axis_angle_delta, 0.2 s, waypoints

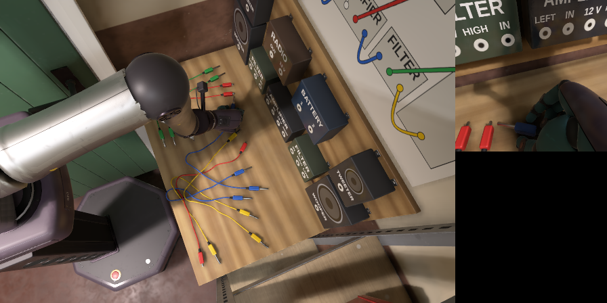R 616 147 14, 35 54 -76, 83 -55 0, 11, tips 16 28 125, 15 65 126, 6 43 74, -10 41 66, -21 39 59. Base. Camera 404 -233 892, 15 27 -95, 92 -38 4

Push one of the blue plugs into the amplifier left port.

position: 0.0 0.0 -0.2; rotation: -0.38 0.91 -0.14 0.2; gripper: 0.0; thumb: -0.1 0.9 0.0; index: 0.1 -1.1 0.0; middle: 0.0 0.1 0.0; ring: 0.0 0.0 0.0; little: -0.1 0.0 0.0
base: 0.0 0.0 0.1
